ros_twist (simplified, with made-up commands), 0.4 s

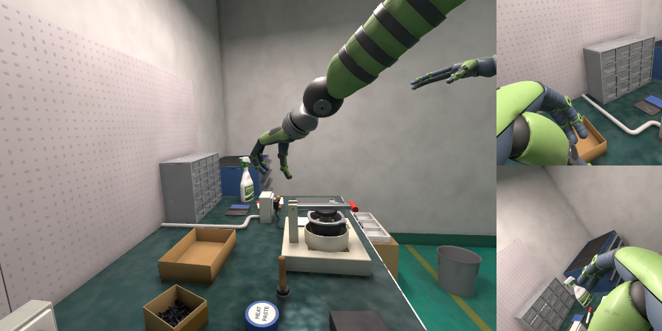R 459 -51 542, 54 77 -34, 84 -54 10, 118, tips 15 -28 141, 23 110 144, 6 110 144. L 639 440 313, 36 -28 -89, -85 -48 -20, 55, tips 15 -6 146, 23 -75 144, 6 -75 144. Camera 146 852 434, 83 -54 -16, -55 -83 -6

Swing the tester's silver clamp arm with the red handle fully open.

right_twist: {linear: {x: 0.000, y: -0.001, z: 0.000}, angular: {x: 0.00, y: 0.00, z: 0.00}}
right_gripper: {position: 0.118}
right_thumb: {thumb_x: 0.000, thumb_y: 0.000, thumb_z: 0.000}
right_index: {index_x: 0.000, index_y: 0.000, index_z: 0.000}
right_middle: {middle_x: 0.000, middle_y: 0.000, middle_z: 0.000}
left_twist: {linear: {x: -0.002, y: -0.051, z: -0.018}, angular: {x: 0.15, y: -0.04, z: 0.00}}
left_gripper: {position: 0.054}
left_thumb: {thumb_x: 0.000, thumb_y: 0.000, thumb_z: 0.000}
left_index: {index_x: 0.000, index_y: 0.000, index_z: 0.000}
left_middle: {middle_x: 0.000, middle_y: 0.000, middle_z: 0.000}
